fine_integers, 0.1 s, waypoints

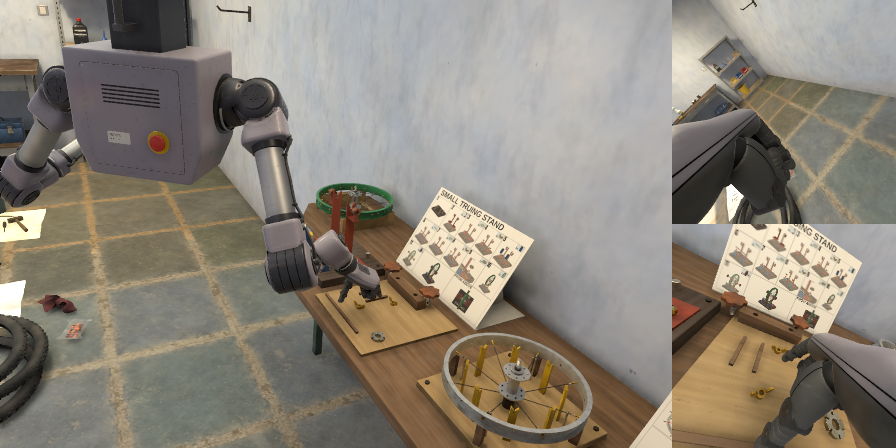R 243 -451 60, 13 4 -99, 40 -92 2, 71, tips 15 -12 123, 26 104 125, 5 44 74, -11 40 66, -27 37 59. L 440 420 282, 0 0 -100, -93 -37 0, 0, tips 21 -44 81, 20 -47 125, 5 -44 74, -11 -40 66, -27 -38 60. Base. Camera -997 -592 871, 89 17 -42, 21 -98 6
24293,-45067,6002,-30564,-6369,-2166,7083,1492,-1198,12304,2577,10399,12490,500,4370,7440,-1131,4019,6617,-2699,3733,5917,43979,42006,28231,-26010,17593,-63,0,2084,-4389,8059,2041,-4728,12458,500,-4386,7411,-1128,-3987,6612,-2706,-3773,6000,0,0,0

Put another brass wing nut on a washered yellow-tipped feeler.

24335,-45185,5798,-30415,-7032,-1856,6102,1492,-398,12504,2477,9599,12590,500,4402,7359,-1139,4018,6558,-2709,3761,5896,43977,41984,28225,-25950,17734,-25,0,2081,-4398,8065,2014,-4789,12505,500,-4339,7454,-1112,-3990,6603,-2681,-3703,6038,15,53,1
